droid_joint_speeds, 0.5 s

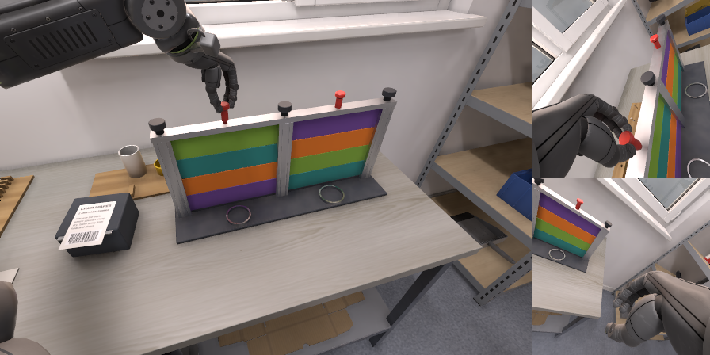R joints 145 67 -109 117 99 -81 41, 443 -258 323, 0 0 -100, 99 15 0, 21, tips 13 22 104, 20 56 105, 6 57 106, -8 34 55, -18 33 50. L joints 129 60 -108 103 92 -70 36, 537 258 280, 0 -2 -100, -99 15 -1, 14, tips 12 -24 104, 21 -50 106, 5 -51 105, -9 -36 47, -18 -35 43. Torso joints 571. Base. Head 20 41. Camera 131 28 499, 71 25 -66, 34 -94 0

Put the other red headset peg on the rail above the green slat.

[0.00, -0.01, 0.00, -0.01, 0.00, 0.00, 0.00, 0.73, 0.000, 0.000, 0.000, 0.000, 0.000, 0.000, 0.000, 0.000, 0.000, 0.000, 0.000, 0.000, 0.000, 0.000, 0.000, -0.03, 0.01, -0.01, 0.02, -0.03, 0.03, 0.01, 1.00, 0.000, 0.012, 0.007, 0.001, -0.003, 0.002, 0.000, -0.002, 0.000, 0.000, 0.000, 0.000, 0.000, 0.000, 0.000, 0.000, 0.000, 0.000, 0.000, 0.00, 0.00]
